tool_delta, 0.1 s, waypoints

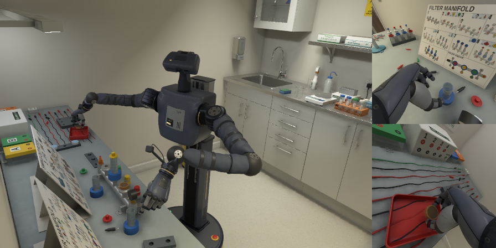R -657 739 1722, 0 100 0, -97 0 25, 21, tips 15 21 124, 15 69 125, 6 45 63, -10 42 56, -22 42 51. L -133 680 871, -55 84 -1, -1 0 100, 32, tips 15 -15 124, 15 -79 126, 7 -43 74, -10 -40 66, -21 -39 59. Base. Camera 793, 1 38 93, 100 -4 0

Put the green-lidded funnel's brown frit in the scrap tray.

R500500522500500500484t501513497i502488497m500499501r500500500l500500500 L501500500500500500501t500500500i500500500m500500500r500500500l500500500 B500500500
